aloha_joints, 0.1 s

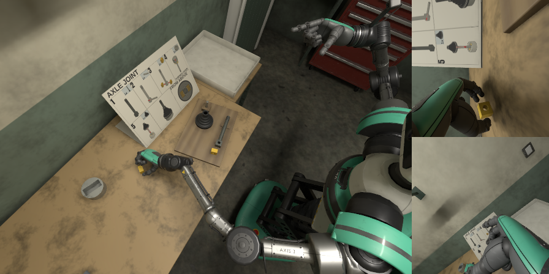R joints 43 78 9 130 -94 53 -73, 448 -195 486, 39 91 -17, 92 -40 -3, 72, tips 15 -12 123, 15 106 124, 6 43 75, -10 40 66, -22 39 60. L joints 76 34 -79 59 23 -45 9, 746 322 23, 32 64 -69, -90 44 -1, 44, tips 15 -18 124, 24 -80 126, 6 -75 125, -10 -40 65, -21 -39 60. Torso joints 241. Base. Camera 429 449 867, 19 -43 -88, -82 -56 9
[1.329, 0.594, -1.376, 1.033, 0.408, -0.791, 0.157, 0.46, 0.015, -0.018, 0.124, 0.024, -0.080, 0.126, 0.006, -0.075, 0.125, -0.010, -0.040, 0.065, -0.021, -0.039, 0.060, 0.744, 1.354, 0.155, 2.272, -1.647, 0.933, -1.272, 0.75, 0.015, -0.012, 0.123, 0.015, 0.106, 0.124, 0.006, 0.043, 0.075, -0.010, 0.040, 0.066, -0.022, 0.039, 0.060, 0.241, 0.000, 0.000, 0.000]

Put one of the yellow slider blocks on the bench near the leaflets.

[1.359, 0.607, -1.355, 1.091, 0.445, -0.868, 0.138, 0.45, 0.015, -0.018, 0.125, 0.024, -0.077, 0.126, 0.006, -0.075, 0.125, -0.010, -0.040, 0.065, -0.021, -0.039, 0.060, 0.738, 1.351, 0.163, 2.272, -1.647, 0.937, -1.274, 0.74, 0.015, -0.012, 0.123, 0.016, 0.106, 0.124, 0.006, 0.043, 0.075, -0.010, 0.040, 0.066, -0.021, 0.039, 0.060, 0.241, 0.000, 0.000, 0.000]
